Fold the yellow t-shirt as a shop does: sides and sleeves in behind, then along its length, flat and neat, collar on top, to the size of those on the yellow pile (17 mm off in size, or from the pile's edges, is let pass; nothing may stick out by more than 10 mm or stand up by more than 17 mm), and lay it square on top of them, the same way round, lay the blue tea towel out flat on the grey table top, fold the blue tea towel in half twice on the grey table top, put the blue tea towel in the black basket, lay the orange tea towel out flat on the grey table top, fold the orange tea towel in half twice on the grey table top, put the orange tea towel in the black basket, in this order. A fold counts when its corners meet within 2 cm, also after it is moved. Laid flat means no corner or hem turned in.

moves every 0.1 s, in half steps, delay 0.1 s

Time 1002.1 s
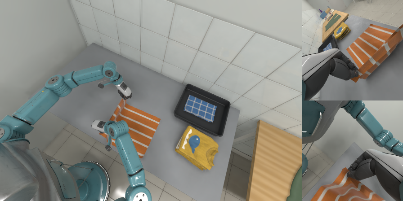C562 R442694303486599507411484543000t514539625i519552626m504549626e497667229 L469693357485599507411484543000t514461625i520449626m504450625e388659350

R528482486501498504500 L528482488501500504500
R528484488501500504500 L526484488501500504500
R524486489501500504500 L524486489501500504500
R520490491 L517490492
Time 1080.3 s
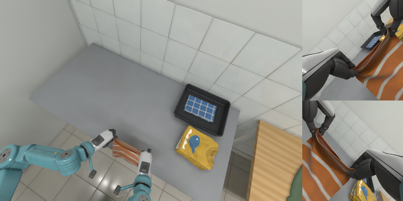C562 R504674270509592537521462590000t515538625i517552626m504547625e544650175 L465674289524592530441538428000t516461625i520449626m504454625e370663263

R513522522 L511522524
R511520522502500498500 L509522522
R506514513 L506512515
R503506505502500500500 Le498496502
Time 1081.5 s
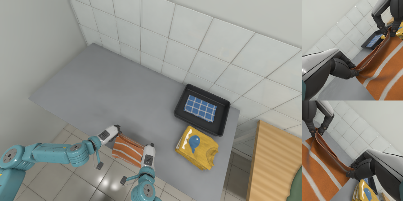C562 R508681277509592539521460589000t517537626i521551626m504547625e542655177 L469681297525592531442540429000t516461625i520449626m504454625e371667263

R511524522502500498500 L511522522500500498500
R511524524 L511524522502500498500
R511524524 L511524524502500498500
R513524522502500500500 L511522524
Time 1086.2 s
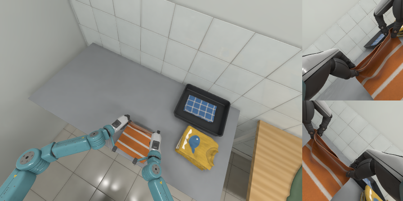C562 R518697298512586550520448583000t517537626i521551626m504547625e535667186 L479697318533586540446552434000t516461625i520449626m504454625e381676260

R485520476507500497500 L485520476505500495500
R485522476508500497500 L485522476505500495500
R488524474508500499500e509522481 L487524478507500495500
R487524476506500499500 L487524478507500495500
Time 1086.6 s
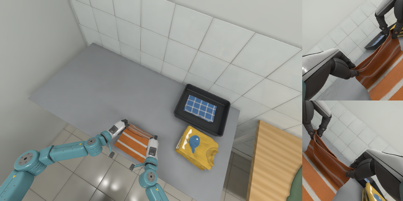C562 R515701292513582555519443580000t516537626i521551626m504547625e537673181 L476701312536582544448557436000t516461625i520449626m504454625e375682259

R487524476507500497500 L487524478507500495500
R485524478508500497500 L487524476505500495500
R487520478508500499500 L487522476505500495500
R487520476508500499500 L487520478507500495500
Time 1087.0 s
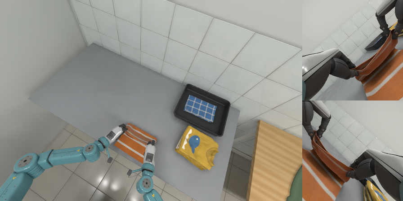C562 R512706288514579560518439577000t516537626i521551626m504547625e539678177 L473706308539579547451562439000t516461625i520449626m504454625e371689256

R487520476508500497500 L487520478509500495500
R487522478510500498500 L487520478507500495500
R487520478510500498500 L487520478507500493500e480522487
R487520476508500497500 L487520480509500493500
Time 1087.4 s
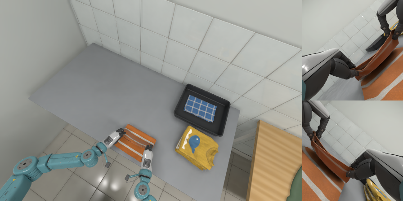C562 R509710283515574565517433572000t516537626i521551626m504547625e539684173 L470710303542575552453567442000t516461625i520449626m504454625e367695253

R487520478508500497500 L489522480507502495500
R489520480508500497500e498520486 L489520480507500495500
R490518482508500499500e498516488 L490518482507500495500
R492516485506500499500 L492516487505500495500
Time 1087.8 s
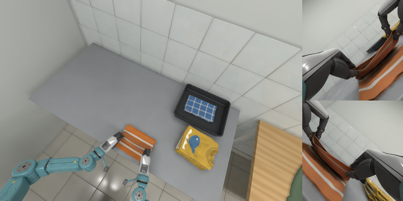C562 R507714278517570570516428568000t516537626i521551626m504547625e539689170 L468714299546570556456572446000t516461625i520449626m504454625e363700250

R494512489504500499500 L493512491505500497500
R497508493504500499500 L495508493
R499504496
L500502498500500498500
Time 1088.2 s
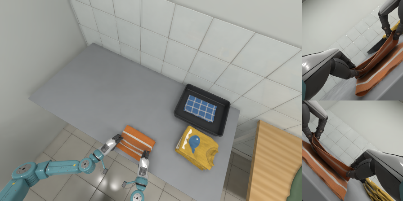C562 R506716276517567572516426565000t516537626i521551626m504547625e538692168 L467717297547567557457574448000t516461625i520449626m504454625e361703247

L500500500
hold
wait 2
R498502498 L498502498
R497506495 L499504496
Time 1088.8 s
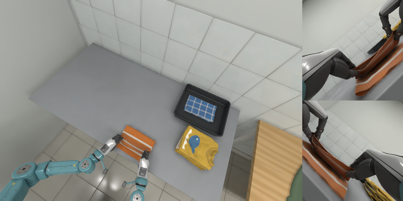C562 R506716276517567572516426565000t516537626i521551626m504547625e538692167 L467717297548567557458574448000t516461625i520449626m504454625e361703247

R495508493 L497506493
R495510491 L496508489500500502500
R496510489500498500500 L494510489
R494510487 L494510489
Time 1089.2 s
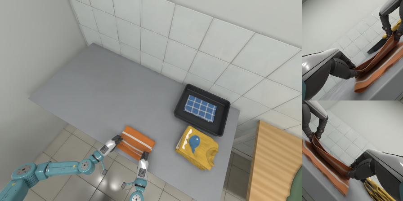C562 R505718275517567572516426565000t516537626i521551626m504547625e538694167 L466718296547567557458574448000t516461625i520449626m504454625e360704246

R494510489 L496508489
R494508489498500500500 L496508489498500502500
R496506489496500501500 L495508491497500504500
R495506491496500501500 L495506491497500504500
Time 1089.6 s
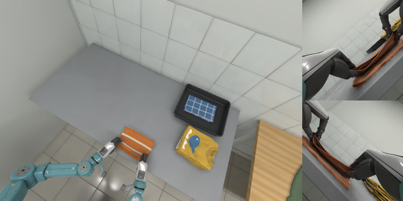C562 R504720272517567572515426566000t516537626i521551626m504548625e538695165 L465720293547568557457574448000t516461625i520449626m504454625e359705245

R497504493496500501500 L497504492
R497504495 L497502495
hold
L500500500
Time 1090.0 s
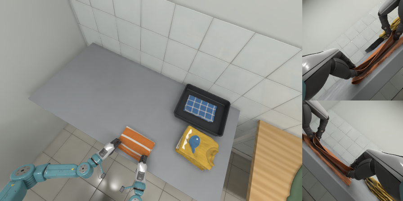C562 R503721271516570570516428568000t516537626i521551626m504548625e538695164 L464721291545569556456572447000t516461625i520449626m504454625e358705245

L500500500498500500500
hold
hold
hold
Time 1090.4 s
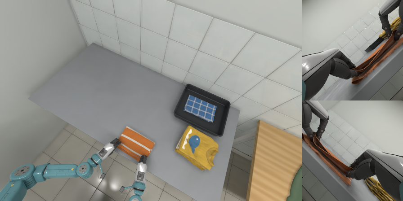C562 R503721271516570570516428568000t516537626i521551626m504548625e538695164 L464721291545570555456572446000t516461625i520449626m504454625e358705245

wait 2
R500498502t499513496 L502498502t501479492i499515494m501505497
R502496502t499506498i500498499m500504500 L504496503t500489495i500506497m500497499
R501494504t499496498i500510500m500514500 L504496503t500503498i502491501m500486501
R501494504t499491499i500515501m500519501 L502496502t499511499i502485500m500482501
R501496504t499489499i500516499m500514500 L501496504t499511499i502485499m501484500
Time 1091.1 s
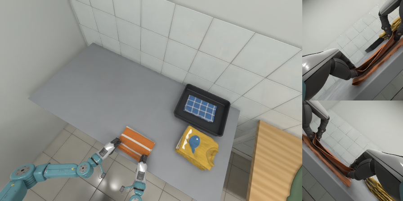C562 R503720271516570570516428568000t516537625i521552626m504552625e538694165 L465720292545570556456572446000t516463625i519449626m504451624e359704245

R501496504t499492500i500510499m500508500 L503496505i501487499m501489500
R501496504t500497500i500503499 L504496503t500504500i501494499m500495500
R499496504m500501500 L504496503i500498500
R499494504 L502494502i500501500
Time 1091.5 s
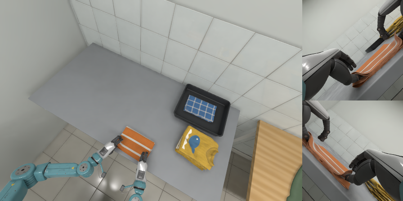C562 R503719272516570570516428568024t515527624i521567625m504566625e538694165 L465719293545570555456572446025t515473624i521433626m504434625e359704245

R501494504 L501494504t500499500
hold
hold
hold
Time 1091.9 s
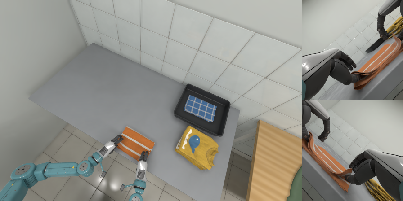C562 R503718273516570570516428568024t515527624i521566625m504567625e538694166 L465718293545570556456572446024t515473624i521434626m504433625e359704246

R498500498 L501500496
R497500493e504496501 L499500494
R494500487e504496499 L494500487
R490500482 L488500482
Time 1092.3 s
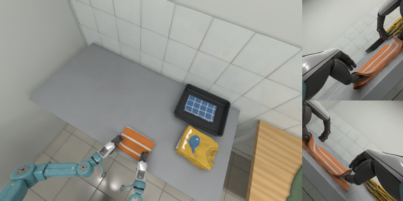C562 R503718272516570570516428568024t515527625i521566625m504567625e539693166 L465718292545570556456572446024t515473624i521434626m504433625e359704246

R489500478 L487500478
R489500476 L487500476e486500496
R489498476 L489500476e488498498
R487498476 L489498476
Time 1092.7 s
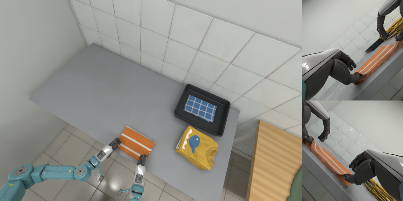C562 R500718267516570570516428568024t515527625i521566625m504567625e539694164 L463718288546570556456572446024t515473624i521434626m504433625e357704245

R487498476 L487498476
R487498476498502500500 L487498476500500502500
R489496476 L489498476
R489496476498500502500 L489496476498500502500
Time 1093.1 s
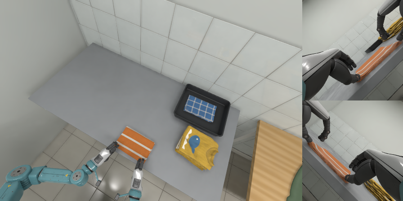C562 R498718262517570569516429568024t515527624i521566625m504567625e540695162 L460718282545570556455571446024t515473624i521434626m504433625e354705244

R489496478 L489494478
R489494478498500500500e505494497 L489494478498500502500
R489494480496500499500 L489496480
R490494482 L490496482498500502500
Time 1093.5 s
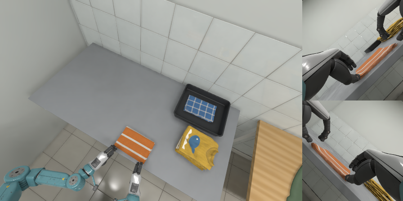C562 R495717257516571568516430569024t515527625i521566625m504567625e540695160 L458717278544571555455570445024t515473624i521434626m504433625e352705243

R494496487 L494496487
R497498493
L500500498
hold
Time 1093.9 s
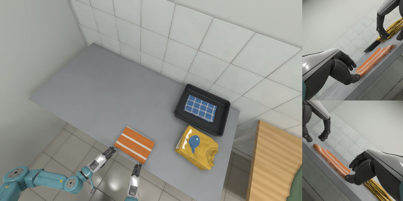C562 R494716255516572568516430570024t515527624i521566625m504567625e541694159 L457716275544572554454570444024t515473624i521434626m504433625e351705242

R500500500
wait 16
R502498502498500502500t500497500i500503500m500502500 L500496502498500502500t500503500i500497500m500497500
R503494507494500501500t500492500i500508500m500508500 L503494505495500503500t500509500i500491500m500492500
R506488513488500502500t500487500i500513500m500513500 L506490511491498509500t500514500i500486500m500486500
R507486519481502505500t500487500i500513500m500513500 L510486518486498512500t500513500i500487500m500488500e522472530
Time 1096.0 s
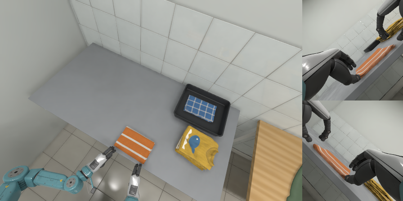C562 R495716255516573567517431571026t515526625i521568625m504568625e541694160 L457716276543573553454569444027t515474624i521432626m504432625e351704243

R510484526477502507500 L513482524482498513500i500492500
R510484528475502506500 L514484526480498515500
R512488530475502506500i500501500 L516486527479500517500
R512492530475500506500 L516490527479500517500
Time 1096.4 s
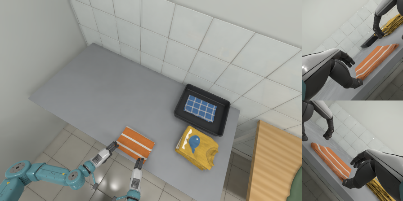C562 R496713260513583554520445581054t515512625i521582625m504582626e541688166 L459713280535583544449556435054t515488624i521418626m504419625e357698249

R512494530475500506500 L516494529480500515500
R514496530477500505500e495466532 L516498529480500515500
R513498532477500505500e493466531 L516498531482500515500
R513500532477500507500 L516500529482500515500
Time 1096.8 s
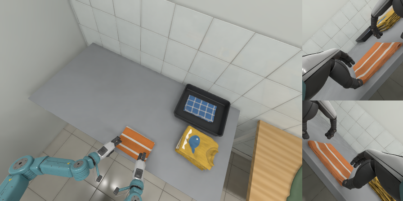C562 R499712265510591539523459589055t515512625i521582625m504582626e541681173 L462712285525591532443541428055t515488624i521418626m504418625e364692254

R513502532477500507500 L518502531482500515500
R515504533477500507500 L518502531482500513500
R514504530479500505500 L518502529482500513500
R512504528481500505500 L514504526484500512500
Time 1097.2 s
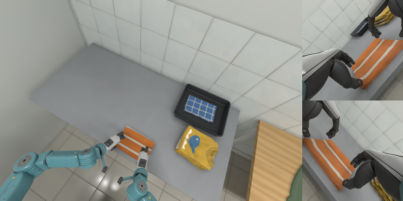C562 R502713272505598521524479595055t515512625i521582625m504582626e538676180 L465712291513598517439522424055t515488624i521418626m504418625e373687257

R509504520487500504500 L509504520491500509500
R504502511493500503500 L506504511495500505500
R501502504 L503502505498500502500
R502500502498500500500
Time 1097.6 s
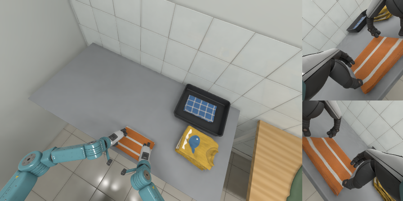C562 R503713276502599510524489596055t515512625i521582625m504582626e535673184 L467713295506599509438511422055t515488624i521418626m504418625e379684258

R500500500
hold
R500500500
R503502505 L503502505498500502500
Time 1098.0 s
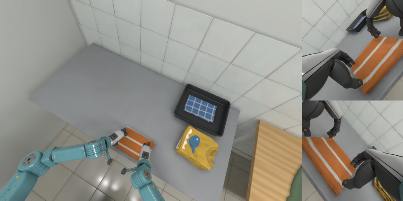C562 R504713276502600510524490597055t515512625i521582625m504582626e534673185 L468713296506599508438510422055t515488624i521418626m504418625e379683258

R506504511498500500500 L506504511
R510510518494500501500 L510508518495500503500
R511514522492500501500 L511514520493498505500
R511516522492502501500 L509516520493498505500
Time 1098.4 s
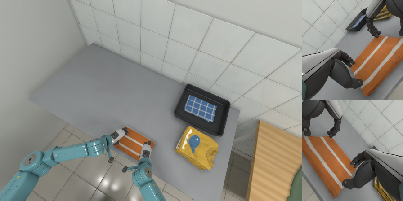C562 R505714278502600507524492597055t515512625i521582625m504582626e533673186 L469714298505600506438508422055t515488624i521418626m504418625e381683258

R507518519494502501500 L508518517493500505500
R508522515496500501500 L506522515
R506526513496500501500 L508526511498500502500
R505524509 L505526509498500502500
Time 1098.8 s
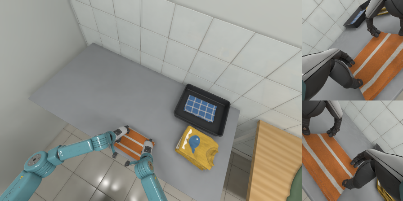C562 R507718282501600502525498597055t515512625i521582625m504582626e529674190 L470718301501600501438502421055t515488624i521418626m504418625e386682258

R501518506498500500500 L501518504498500502500
R502510502 L502510502
hold
L500500500
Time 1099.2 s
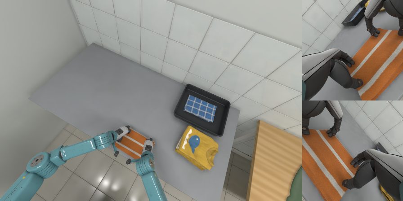C562 R507722283501600500525499597055t515512625i521582625m504582626e527675191 L471722302500600500438500421055t515488624i521418626m504418625e388683257

hold
R500502500
L500502500
R500504500 L500506500
R500506500 L500506500
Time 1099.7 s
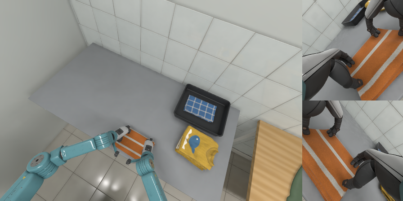C562 R507723283501600500525499597055t515512625i521582625m504582626e527675191 L471722302500600500438500421055t515488624i521418626m504418625e388683257

R500508500 L500506500
R500508500 L500506500
L500508500
R500508500
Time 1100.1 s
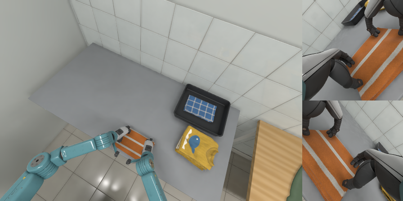C562 R507723283501600501525499597055t515511625i521582625m504582625e527675191 L471723302500600500438500421055t515488624i521418626m504418625e388684257

hold
hold
L498506500
R500508498t501501500 L498506498m500499500
R497508493 L497508495i500501499
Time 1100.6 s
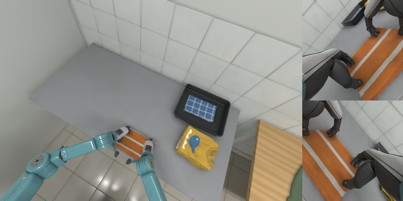C562 R507723283501600501525499597055t515511624i521582625m504582625e527675191 L471724302501600500438501421055t515488624i521418626m504418625e388684257

R496508489 L495508491
R494508487 L492508485t500500501
R494508485 L490508482i500501500
R492508483 L490508482m501501501
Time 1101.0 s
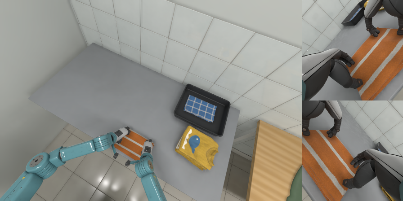C562 R506723282501600501525499597054t515513624i521582625m504582625e528676190 L470724300501600501438501421054t515487624i521418625m504417625e386685257

R492508483t501498500 L490508482t500502500
R492508483 L490508482t501503500
R492508483 L490508482
R492508483t500497500 L490508482i500499501m500502500
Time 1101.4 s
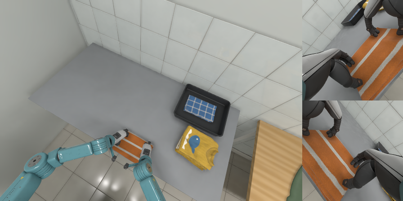C562 R505723279501600501525499597054t515513624i521582625m504582625e530677188 L468724297501600501438501421054t515487625i521419625m505417626e384686257

R490508482 L490508482t501502500
R492508483 L490508482
R492508483 L490508482
R492508483 L490508482t500502500m499502500
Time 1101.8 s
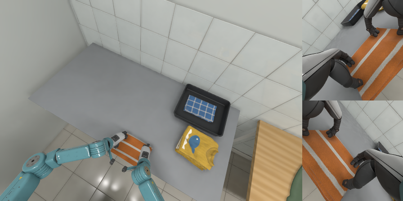C562 R503723275501600501525499597055t515512624i521582625m504582625e531677186 L466724293501600501438501421055t515488625i521418626m505418626e381687257

R492508485 L492508485
R496508487m501499499 L494508487i500500499
R498508490 L495508491
Lt500502500
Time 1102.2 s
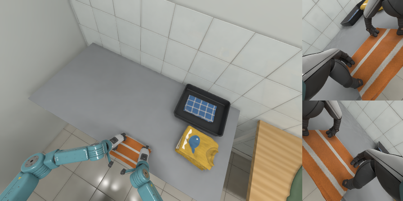C562 R502723272501600501525499597055t515512624i521582625m504582625e532678185 L465724290501600501438501421055t515488625i521419625m504418625e379688256

L498508498
Rm500500501 Lm500501500
Rm499500501
Rt501498501 Lm501501500
hold
Li500500501
hold
Lm500500499
Lt500501499i500499500m500499500
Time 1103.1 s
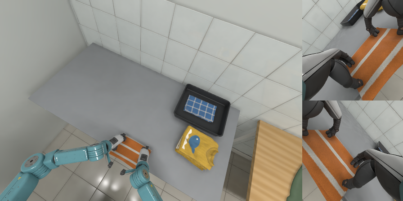C562 R502723272501600501525499597055t515512625i521582625m504582625e533678184 L465724290500600500438501421055t515489625i521419626m504419625e379688256

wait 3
Lt500500501
Rt500498499
hold
hold
R500506498 L500506500
R500502498 L500502500
R500494498502500500500 L500492500500500500500m499500501
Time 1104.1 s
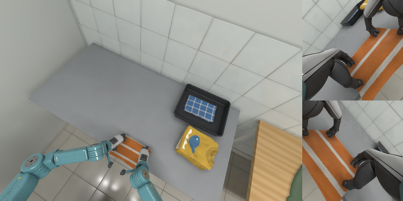C562 R502723272501600501525499597056t515511624i521582625m504582625e533678184 L465724290500600500438500421055t515488625i521418625m504418625e379688256

R500486498t500500501 L498484500502500498500t499500500
R498478498506498499500 L498476500505500497500
R497476495510498499500t500501500 L496474499509500493500t500499500
R498478490517500496500t500501500 L493476493514500488500m501500500
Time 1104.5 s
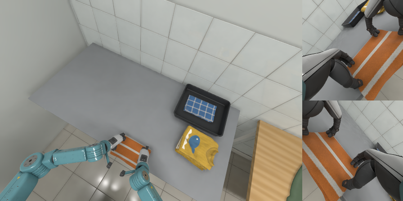C562 R501720271501600504524496597056t515510625i521582625m504582625e534677184 L465720290502600503438503421056t515489625i521418626m503418626e378687257

R494482483523500493500t500501500 L490482484518502485500
R490486474527500494500 L485486478520500485500
R486488470527500494500 L484488473523500483500
R487490468527500494500 L482492469523500483500
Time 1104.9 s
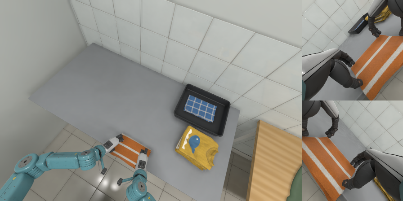C562 R500716268505598521524478595055t515511625i521582625m504582625e538679178 L462716287513598517440521423055t515488625i521418626m504418626e371690256

R485494467527500492500 L480496469521500483500
R487498468527500492500e511522469 L482498469521500483500
R486502470527500494500 L484500471523500483500
R486506470527500494500 L486504472523500481500e463526476
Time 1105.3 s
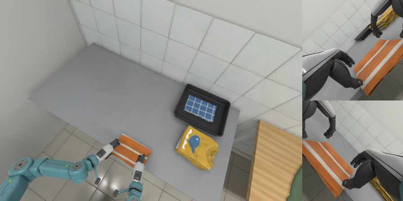C562 R497714262510591541522458588055t515512625i521582625m504582625e541684171 L459714281525591532444541428055t515488625i521418626m504418626e362696252

R484506469529500492500 L486506470523500481500
R484508471530500490500 L484508469525500481500
R484510471529500492500 L486510472525500479500
R486512474531500493500 L488512472525500479500
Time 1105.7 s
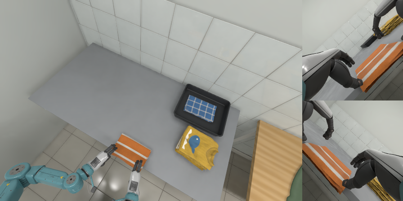C562 R494715256515579559519439577055t515512625i521582625m504582625e541692164 L456715275538579548451561438055t515488625i521418626m504418626e354702246

R487512476531500493500e490534470 L489512476525500481500
R489514480531500493500e489530476 L491512480525500481500
R492516485532500491500 L492514485525500479500
R494518489529500492500 L494518489525500481500e488522470
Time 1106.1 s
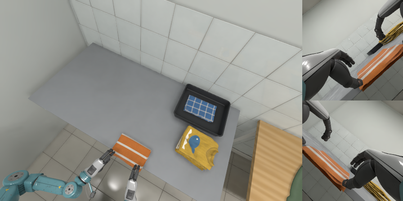C562 R492717252518565574516424563055t515512625i521582625m504582625e539699157 L455716271547565559459576449055t515488625i521418626m504418626e349709238

R497520492527500492500 L495518493525500481500
R499526494527500492500 L496524497523500481500
R501530496527500492500 L496530497523500483500
R500530498525500494500 L496530497520500485500
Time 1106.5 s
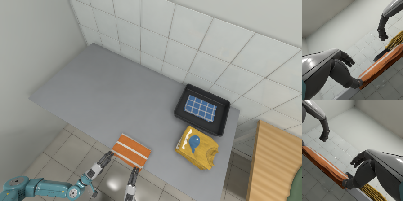C562 R491721250522544587511410543055t515512625i521582625m504582625e535705154 L454721270556545570472589465055t515488625i521418626m504418626e347714231

R500528498523500495500 L498528498518500485500
R501524496519500495500 L498524500516500488500
R500520498515500496500 L498520500511500492500
R500514498508500497500 L498512500507500495500
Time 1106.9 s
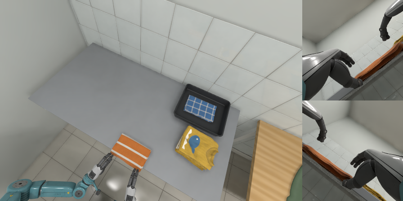C562 R491726250523529593507404528055t515512625i521582625m504582625e531710153 L453726270559530575481595477055t515488625i521418626m504418626e349717228

R500506500504500499500 L500506500503500496500
R500502500 L500502500
hold
hold
